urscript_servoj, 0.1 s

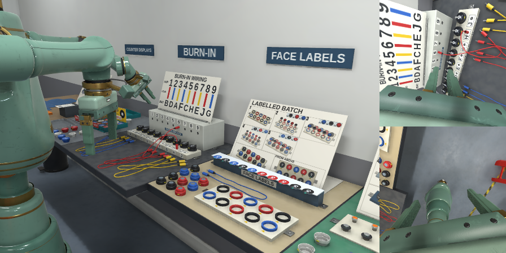R joints 120 92 -120 137 -127 107 -136, 284 -369 281, -1 1 -100, -54 -84 0, 110. L joints 92 43 -105 107 70 -91 29, 561 246 259, 60 24 -76, -74 -19 -65, 21. Torso joints 427. Base. Camera 228 -1131 528, 34 90 -28, 93 -36 -1
servoj([2.0869, 1.6031, -2.0942, 2.3890, -2.2123, 1.8601, -2.3758]) # right
rq_move(0) # right
servoj([1.6107, 0.7494, -1.8364, 1.8593, 1.2133, -1.5878, 0.4992]) # left
rq_move(207) # left
set_torso([0.427])
set_base([0.000, 0.000, 0.0000])

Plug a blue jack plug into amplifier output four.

servoj([2.0866, 1.6020, -2.0944, 2.3898, -2.2136, 1.8605, -2.3743]) # right
servoj([1.5639, 0.9154, -1.7769, 1.9727, 1.2078, -1.5955, 0.9118]) # left
